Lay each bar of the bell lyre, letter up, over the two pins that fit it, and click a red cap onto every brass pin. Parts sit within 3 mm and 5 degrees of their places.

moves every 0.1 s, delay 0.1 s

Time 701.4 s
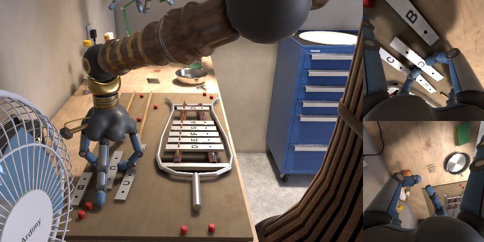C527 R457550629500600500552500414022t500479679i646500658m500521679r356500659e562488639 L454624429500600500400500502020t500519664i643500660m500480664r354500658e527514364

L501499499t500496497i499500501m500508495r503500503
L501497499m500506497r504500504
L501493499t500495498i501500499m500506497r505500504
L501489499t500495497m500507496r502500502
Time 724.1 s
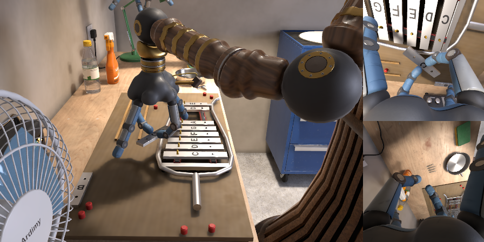C527 R457550629500600500552500414022t500479679i646500658m500521679r356500659e562488638 L484606448499600500573500432018t500519663i631500669m500481664r366500668e547543365

L527497551501525499500
L527498552500526499500t500489492i497500502m500517488r497500498
L527499552500526500500t500488491m500518487e475494529
L527500552501525500500i497500502m500519486r498500498e476494531
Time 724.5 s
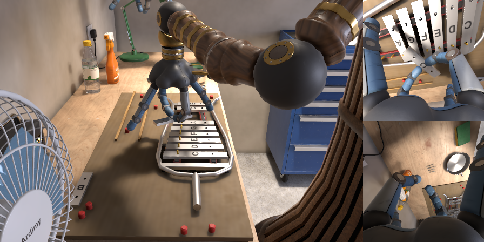C527 R457550629500600500552500414022t500479679i646500658m500521679r356500659e562488638 L495606471499600499541499409018t500518664i629500670m500481664r366500667e538542376

L525502549501524500500e479495532
L523503544501522500500t500487490i497500501m500520484e481496532
L520504536501518500500t500487489i497500501r505500503
L516505529501514500500t500486489i498500501m500521483r507500505
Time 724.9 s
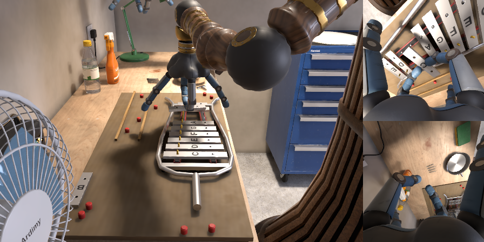C527 R457550629500600500552500414022t500479679i646500658m500521679r356500659e562488638 L505607491499600500509500400018t500518663i625500672m500481664r367500668e530540389

L512506521501511500500i498500501m500522482r507500505
L508507513501507500500
L505505505500503500500t500485488i498500502m500524481r502500501
L502502501
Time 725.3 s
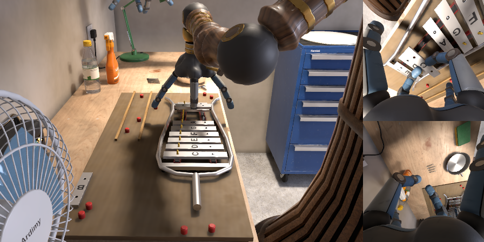C527 R457550629500600500552500414022t500479679i646500658m500521679r356500659e562488638 L509610498500600500497499400018t500518664i623500673m500481664r374500672e528540395

L501499499501500500500t500484487i497500502m500525480r501500500
L501499499t500483486i498500501m500525479r503500501
L501499499m500526478r504500502
L501500499501500500500t500482485i498500501m500527477r505500503
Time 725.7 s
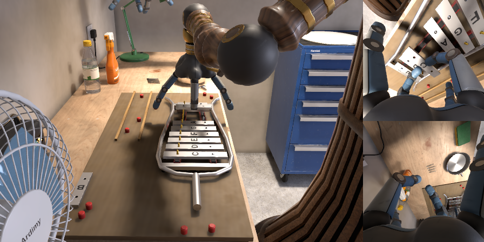C527 R457550629500600500552500414022t500479679i646500658m500521679r356500659e562488638 L509611498500600500497500400018t500518664i621500675m500481664r377500673e528540395

L500500499503499501500r506500503
L500502498503499502500
L501503498i498500501m500527476
L501504499501500500500i498500501r503500501
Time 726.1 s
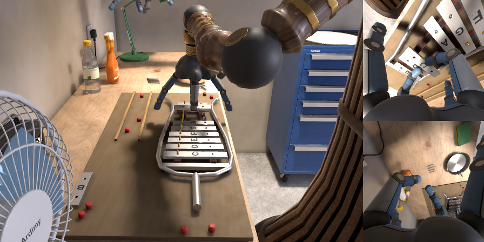C527 R457550629500600500552500414022t500479679i646500658m500521679r356500659e562488638 L509612498498600503498503400018t500518664i619500676m500481664r382500676e530542393

L501505499
L501506499
L501506499
L501505499
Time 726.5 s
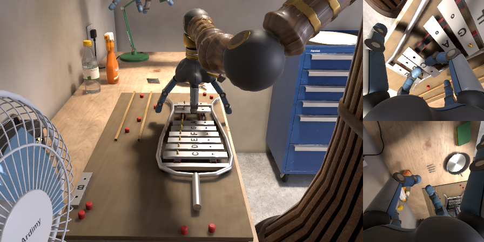C527 R457550629500600500552500414022t500479679i646500658m500521679r356500659e562488638 L509614498499600504498504400018t500518664i618500676m500481664r385500677e531543393

L501504499
L501503499
L501502499
hold
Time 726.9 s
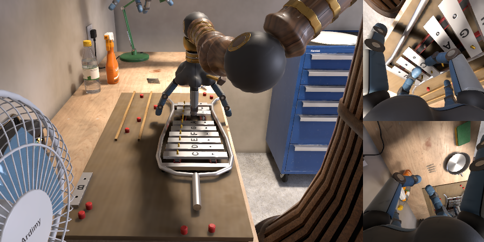C527 R457550629500600500552500414022t500479679i646500658m500521679r356500659e562488638 L509616498499600504498504400018t500518664i618500676m500481664r385500677e531543393

hold
L501499499
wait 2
Lt500490493m500515490
Lt500499500m500501500
Lt500501500m500499500
Lt500502500m500498500
Lt500503500m500497500
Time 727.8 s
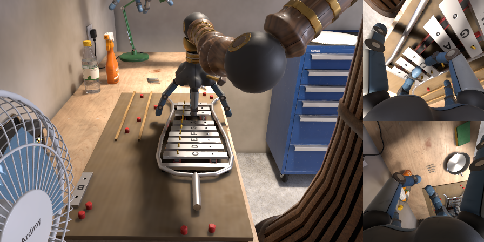C527 R457550629500600500552500414022t500479679i646500658m500521679r356500659e562488638 L509616498499600504498504400019t500519664i618500676m500481664r385500677e531543393

Lt500506499i512500494m500494499r487500494
Lt500507499i517500490m500492499r480500489
Li519500487r481500489
Li513500490r486500490
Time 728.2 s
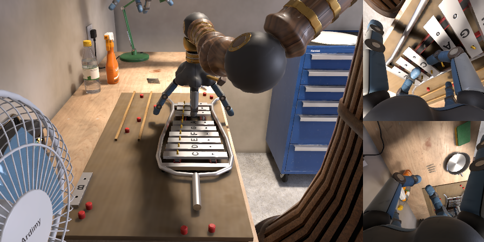C527 R457550629500600500552500414022t500479679i646500658m500521679r356500659e562488638 L509616498499600504498504400032t500526663i631500669m500474663r370500670e531543393

Li511500491m500499500r489500491
L501499499i507500494r495500496
L501497499r497500497
L501493499r495500496
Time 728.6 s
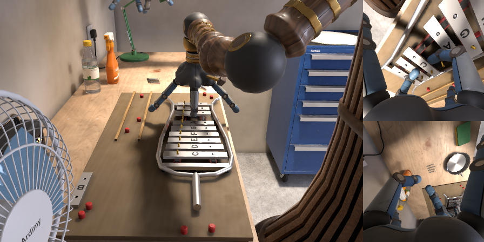C527 R457550629500600500552500414022t500479679i646500658m500521679r356500659e562488638 L509616498499600504498504400036t500527663i644500659m500472663r359500662e531543393

L500488498i501500499r495500496
L496487491500496500500i501500499
L488490481500490500500e500495489
L480493471500485500500r499500499
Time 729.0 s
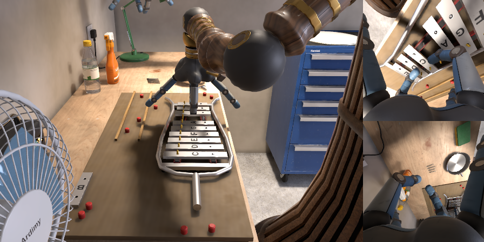C527 R457550629500600500552500414022t500479679i646500658m500521679r356500659e562488638 L507612496498600504502504400036t500527663i645500658m500472663r355500659e531542390

L473494462500481500500r498500498
L469495456499478499500
L467496454499476499500
L466498453499475500500
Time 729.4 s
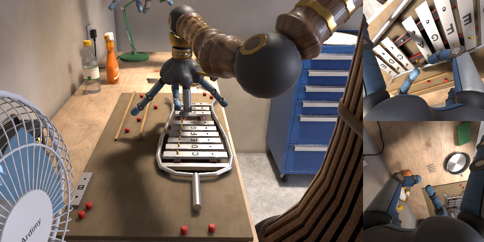C527 R457550629500600500552500414022t500479679i646500658m500521679r356500659e562488638 L494609479498600503532503405036t500527663i646500657m500472663r356500659e536542379

L466498453499475500500e509498482
L466498452499476500500r497500497
L466498452499476500500
L466499452500476500500
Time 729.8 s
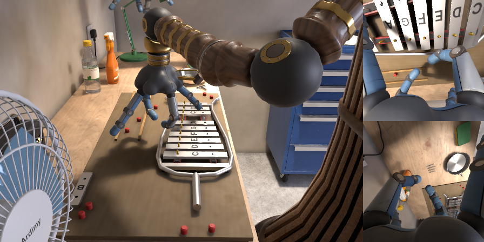C527 R457550629500600500552500414022t500479679i646500658m500521679r356500659e562488638 L478609459498600501565502424036t500527663i646500657m500472663r356500660e541542372

L466499453500475500500e502496492
L466499453499475500500
L465500452499476500500
L466501452500476501500
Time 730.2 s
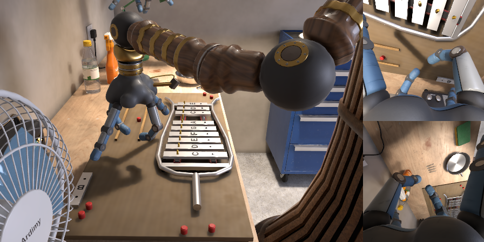C527 R457550629500600500552500414022t500479679i646500658m500521679r356500659e562488638 L463609439500600500588501453036t500527663i646500657m500472663r356500660e542541369

L466501453500476501500e493492499
L468501455499477500500e490489501
L471502460499479500500e489490503
L476503466500482501500e490492504
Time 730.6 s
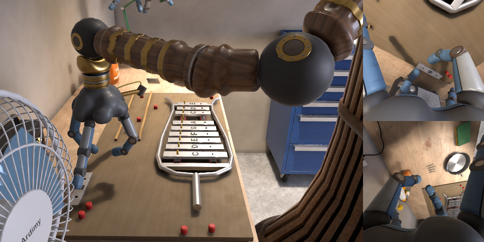C527 R457550629500600500552500414022t500479679i646500658m500521679r356500659e562488639 L447610419500600500599500488036t500527663i646500657m500472663r356500660e539537368

L481503472500486501500
L486503480499490501500
L492504487499493501500
L496503493
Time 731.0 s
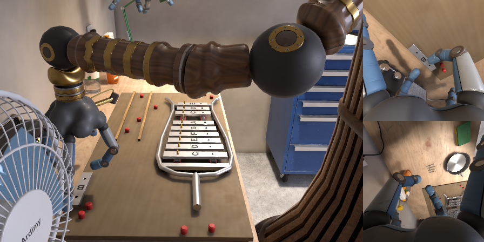C527 R457550629500600500552500414022t500479679i646500658m500521679r356500659e562488639 L439612408500600500600500508036t500527663i646500657m500472663r356500660e537535370

L499501497500499501500
hold
hold
L502500499
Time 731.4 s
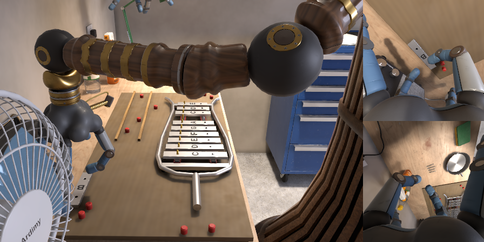C527 R457550629500600500552500414022t500479679i646500658m500521679r356500659e562488639 L438612407500600500600500510036t500527663i646500657m500472663r356500660e537536370

hold
L501500499
L501503500
L501507500
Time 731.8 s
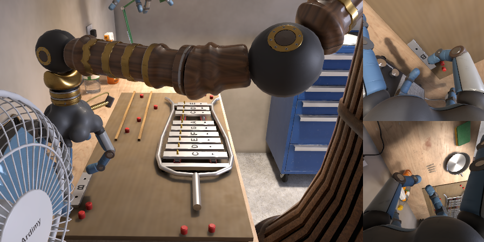C527 R457550629500600500552500414022t500479679i646500658m500521679r356500659e562488639 L438613407500600500600500510036t500527663i646500657m500472663r356500660e537536370

L502512500
L502515499
L501516499
L501514499500500500500
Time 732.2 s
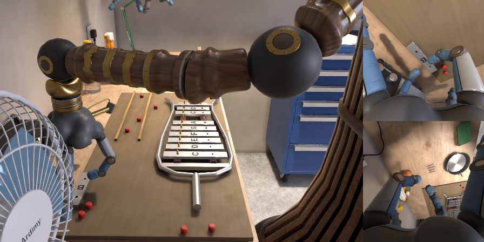C527 R457550629500600500552500414022t500479679i646500658m500521679r356500659e562488639 L438618407500600500600500510036t500527663i646500657m500472663r356500660e537538372

L502512498
L502509499
L501505499
L501502499
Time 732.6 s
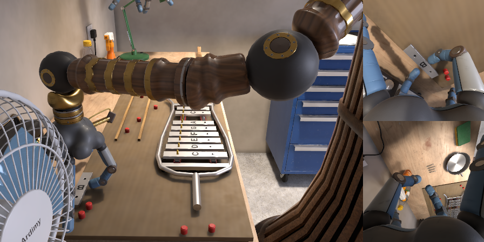C527 R457550629500600500552500414022t500479679i646500658m500521679r356500659e562488639 L438624407500600500600500510036t500527663i646500657m500472663r356500660e537539374

hold
hold
hold
Lt500495500m500505500r498500498
hold
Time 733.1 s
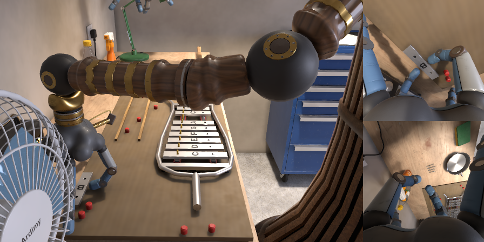C527 R457550629500600500552500414022t500479679i646500658m500521679r356500659e562488639 L438624407500600500600500510033t500526663i646500657m500473663r357500660e537539374

Lt500495500m500505500
Lt500495500m500505500r497500497
Lt500495500m500505500
Lt500495500m500506500
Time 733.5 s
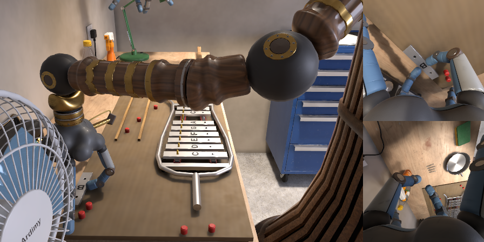C527 R457550629500600500552500414022t500479679i646500658m500521679r356500659e562488639 L438624407500600500600500510021t500519663i646500657m500479664r358500661e537539374

Lt500497498i500500501m500505497
Lt500497497i497500503m500506495r498500498
L501500499i494500505r499500499
L501497499i497500503r499500499
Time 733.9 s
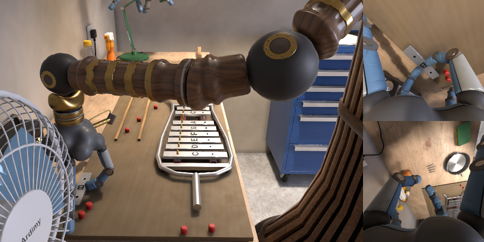C527 R457550629500600500552500414022t500479679i646500658m500521679r356500659e562488639 L438624407500600500600500510020t500519663i641500662m500480663r359500662e537539374

L501493499t500496497i499500500r499500499
L501489499t500495497m500507496r500500499e495493498
L503482501500502500500i501500499m500508495
L507474505500504500500t500494496r499500499
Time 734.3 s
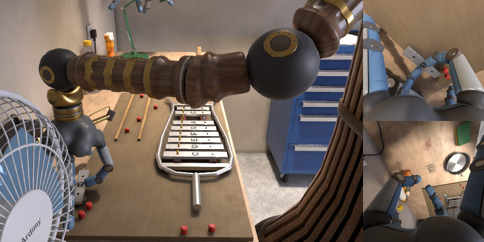C527 R457550629500600500552500414022t500479679i646500658m500521679r356500659e562488639 L438619407500600500600500508018t500518663i636500666m500481663r364500666e537537371

L514471514500508500500i503500497m500510494
L523472525500515500500t500493495i503500498m500510493
L531476535500521499500t500492495m500511493r497500498e504499494
L536481541500524499500t500492494i503500498m500512492e503500496
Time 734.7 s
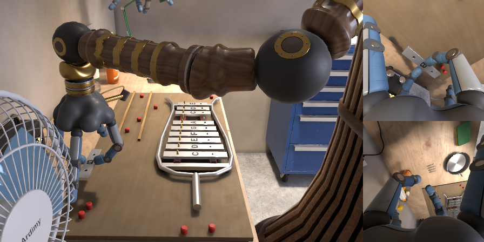C527 R457550629500600500552500414022t500479679i646500658m500521679r356500659e562488639 L447607418499600500599501488018t500518663i636500666m500481663r365500666e540538367

L538485543500526499500e502501499
L539489544501527499500t500491493m500514490r500500499e500502502
L539492544501527499500t500490493i499500500m500515490r501500501e498501504
L540495545500527499500t500490492i499500501m500516489r503500502e495501507
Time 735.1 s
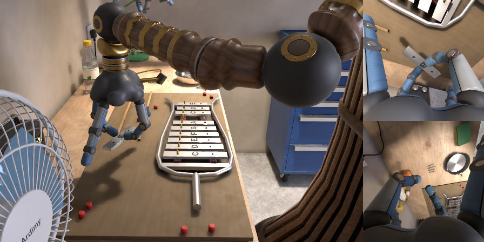C527 R457550629500600500552500414022t500479679i646500658m500521679r356500659e562488638 L464602437499600500587501450018t500518663i637500665m500481663r363500665e542539366

L540496545500527499500t500489492i497500502r505500503e493500510
L540497545500527498500i496500503m500517488r502500501e491500512
L539499545501527499500t500488491i498500501m500518487e489500514
L539501545501527499500e488500515
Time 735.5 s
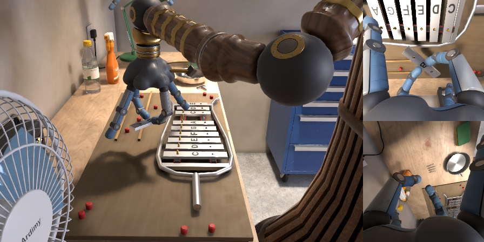C527 R457550629500600500552500414022t500479679i646500658m500521679r356500659e562488638 L481601457499600500559500419018t500518663i630500670m500481664r371500671e540539370

L540502545500527499500t500487490i504500497m500519485r495500496e487499519
L540504544500527499500e486499522
L537506542501525499500t500487489i504500497m500521484r495500497e487500522
L533508537501523499500
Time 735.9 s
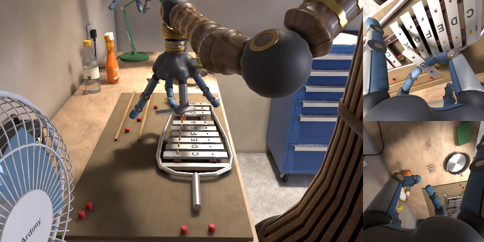C527 R457550629500600500552500414022t500479679i646500658m500521679r356500659e562488638 L498603476500600499523499403018t500518663i630500670m500480664r371500671e534539378

L528510531501519500500t500486489i503500498m500522483r496500497
L522512524501515500500t500485488i503500498m500523482
L516512516501510500500
L510511509500505500500t500484487i500500499m500524480r498500498
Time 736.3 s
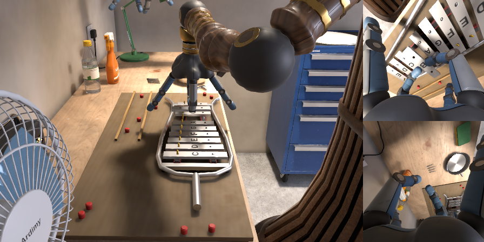C527 R457550629500600500552500414022t500479679i646500658m500521679r356500659e562488638 L508608487500600500499500400018t500518663i632500669m500480664r371500671e532540385

L505508503500502500500
Lt500483486i499500500m500526479r497500498
hold
Lt500483485i504500497m500527477r496500498
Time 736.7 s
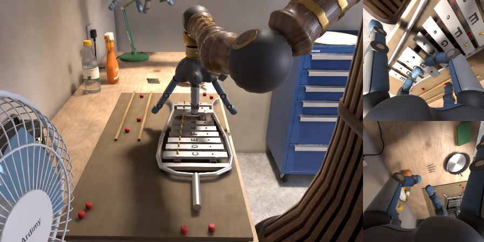C527 R457550629500600500552500414022t500479679i646500658m500521679r356500659e562488638 L509611488500600500497500400018t500518663i625500674m500480664r373500672e532541386

hold
L500499499501500500500
L500500499503500499500i505500497r501500501
L500501498r503500502
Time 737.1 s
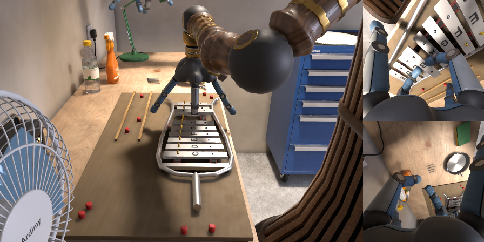C527 R457550629500600500552500414022t500479679i646500658m500521679r356500659e562488638 L509611488500600501497501400018t500518663i625500674m500480664r371500671e533541386

L500503498
L501504499r501500500
L502505500
L502506499r501500500
